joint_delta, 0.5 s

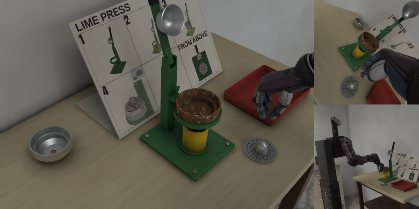R joints -43 52 29 123 57 -52 -1, 321 -360 147, 1 0 -100, 98 19 1, 3, tips 13 31 104, 18 47 105, 4 47 106, -10 42 103, -23 44 92. Torso joints 801. Base. Camera 191 207 630, 45 -61 -65, -80 -59 0

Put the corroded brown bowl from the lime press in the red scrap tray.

R510490534540503504516536t500482500i500518500m500518500r500524499l500523500 B500500500
